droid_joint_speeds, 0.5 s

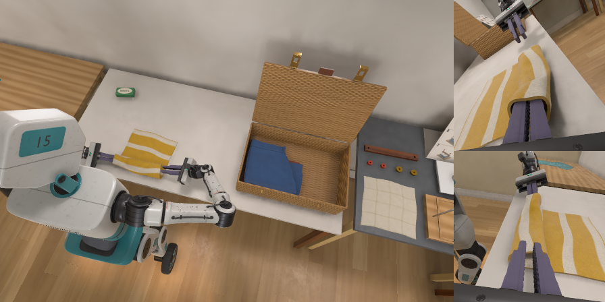R joints 42 73 -81 101 -28 48 -113, 347 -175 72, 3 91 -42, 100 -3 -1, 12. L joints 77 49 -139 98 39 38 167, 361 80 31, 12 -94 -32, -91 3 -42, 4. Torso joints 385. Base. Camera -125 -568 1412, 43 7 -90, 21 -98 3

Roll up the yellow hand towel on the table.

[-0.07, -0.15, 0.02, -0.05, 0.05, -0.07, -0.08, 0.43, 0.00, 0.00, 0.00, 0.00, 0.00, 0.00, 0.00, 1.00, 0.000, 0.000, 0.000, 0.000]
